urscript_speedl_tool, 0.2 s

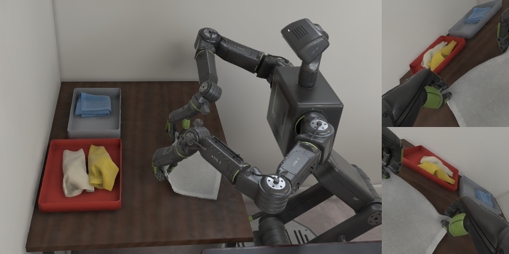R 10 1063 1486, -2 99 -10, -100 -2 1, 0, tips 14 44 122, 17 60 126, 4 57 125, -13 53 122, -27 55 110. L -25 1062 1284, 2 99 11, 98 0 -22, 0, tips 20 -43 123, 21 -59 127, 4 -53 124, -13 -50 122, -28 -52 109. Base. Camera 1935, 3 56 83, 100 -6 0

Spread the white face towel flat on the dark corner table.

speedl(in_tool([0.017, -0.079, -0.077, -0.09, 0.01, -0.01]), a=5) # right
rq_move(255) # right
set_thumb([0.000, 0.000, 0.000]) # right
set_index([0.000, 0.000, 0.000]) # right
set_middle([0.000, 0.000, 0.000]) # right
set_ring([0.000, 0.000, 0.000]) # right
set_little([0.000, -0.005, 0.000]) # right
speedl(in_tool([0.016, 0.081, -0.074, 0.07, 0.01, 0.01]), a=5) # left
rq_move(255) # left
set_thumb([0.000, 0.000, 0.000]) # left
set_index([0.000, 0.000, 0.000]) # left
set_middle([0.000, 0.000, 0.000]) # left
set_ring([0.000, 0.000, 0.000]) # left
set_little([0.000, 0.000, 0.000]) # left
set_base([0.000, 0.000, 0.00])
